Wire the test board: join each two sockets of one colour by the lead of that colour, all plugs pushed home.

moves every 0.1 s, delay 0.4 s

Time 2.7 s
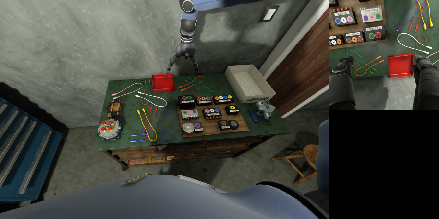C555 R528630416501600499400501508152t500408677i515590678m485590678e611509355 E505555

R499499499
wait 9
R498496499
R498491499e499495501
R499484499e499488501
R499478499e500483501
R499474498e500480500
R499476498e500481501
R499478499e499482501
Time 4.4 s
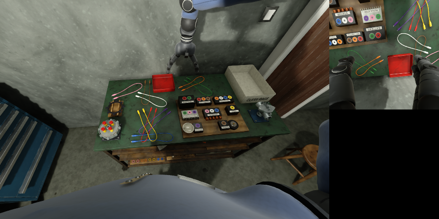C555 R528630416500600499400501508152t500408677i515590678m485590678e611508355 E505555

R498480500e499484502
R498478499e499483502
R499477498e500481501
R499477498e500481501
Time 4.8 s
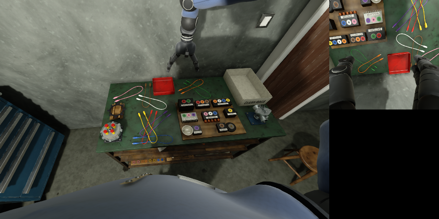C555 R528629416501600499400501508152t500408677i515590678m485590678e611509354 E505555

R499478499e499482501
R499479499e499483501
R498481499e499485502
R498484499e499485502
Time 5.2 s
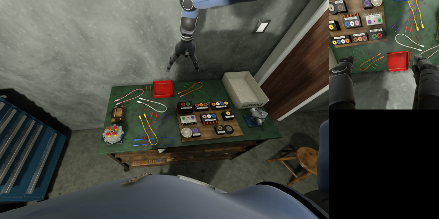C555 R528629416501600499400501508152t500408677i515590678m485590678e611508354 E505555

R499489499e499489503
R499494499
hold
hold
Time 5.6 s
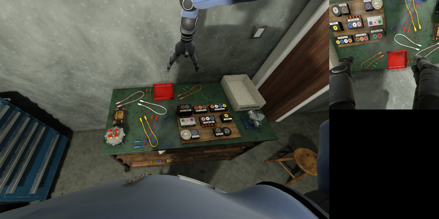C555 R528629416500600499400500508152t500408677i515590678m485590678e611509354 E505555

hold
hold
B500500501
B502502510
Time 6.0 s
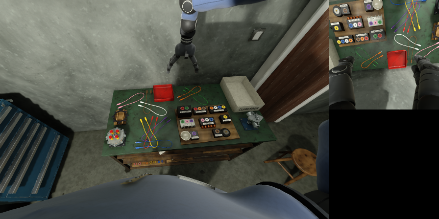C555 R528631416501600499400501508152t500408677i515590678m485590678e611509355 E505555

B505506524
B508510539
B510513552
B511516561
B513517567
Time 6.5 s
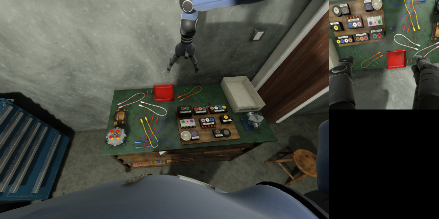C555 R528630416500600500400500508152t500408677i515590678m485590678e610509355 E505555

B513517568
B512517565
B511515557
B509512547
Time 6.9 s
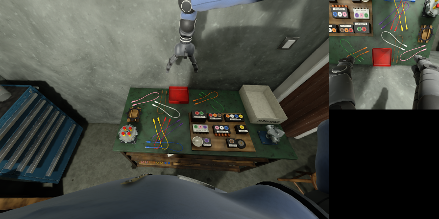C555 R527631417500600499400500507152t500408677i515590678m485590678e609509355 E504555

B506508534
B503504517
hold
hold
